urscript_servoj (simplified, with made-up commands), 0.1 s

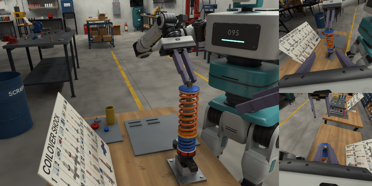R joints 71 34 -54 119 -97 75 6, 427 27 1113, 21 68 -71, 96 -30 0, 18. L joints 56 72 -42 95 -49 81 -64, 450 256 1110, 8 -82 -57, -99 -10 0, 88. Torso joints 400. Base. Camera 984 512 1357, -54 -76 -37, -81 59 -4
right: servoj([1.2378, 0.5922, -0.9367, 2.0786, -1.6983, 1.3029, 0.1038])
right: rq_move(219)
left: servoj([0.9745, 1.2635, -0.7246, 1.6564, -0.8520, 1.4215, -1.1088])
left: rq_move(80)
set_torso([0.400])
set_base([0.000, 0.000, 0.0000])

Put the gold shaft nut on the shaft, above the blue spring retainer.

right: servoj([1.2669, 0.5797, -0.9772, 2.1780, -1.8685, 1.3433, 0.4145])
right: rq_move(236)
left: servoj([0.9754, 1.2626, -0.7247, 1.6562, -0.8529, 1.4217, -1.1077])
set_base([0.000, 0.000, 0.0001])
